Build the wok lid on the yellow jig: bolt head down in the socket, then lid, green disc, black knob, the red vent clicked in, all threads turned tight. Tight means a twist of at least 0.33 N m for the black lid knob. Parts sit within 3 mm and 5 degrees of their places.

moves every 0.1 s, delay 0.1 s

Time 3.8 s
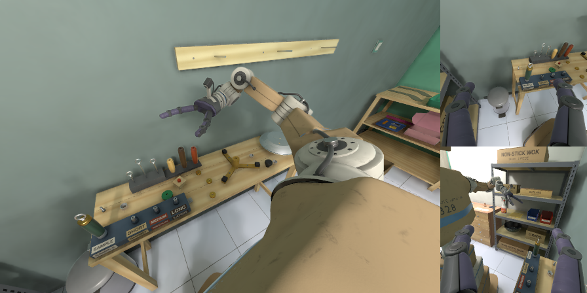C539 R472553340438507422422498562126t500426646i500574647e556554354 L383572240476550583595494531126t500575646i500426647e398550129 E448539

R501483499e496480500 L500484499e501482499
R501489499e496487500 L501489498e501489500
R501494498 Le500498501
hold
R500498498
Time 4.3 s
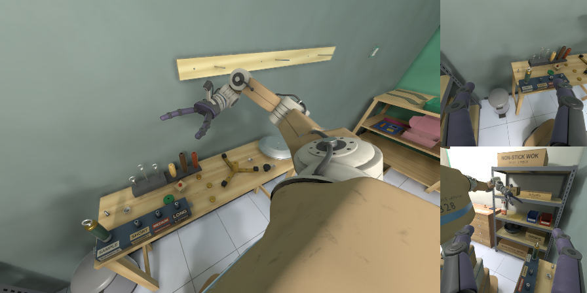C539 R472555340438507422422498562126t500426646i500574647e555555355 L382573240476550583595494531126t500575646i500426647e398551129 E448539

hold
R501498498
B501500499
B505499492
B513496479
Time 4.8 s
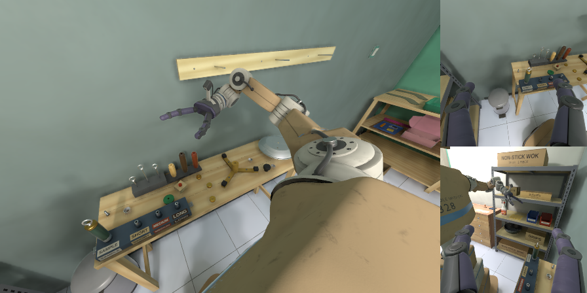C539 R472555340438507422421498562126t500426646i500574647e555555355 L382573240476550583595494531126t500575646i500426647e398552129 E448539

B523493463
B531491451
B537488441
B541487434
L502498500 B542486432
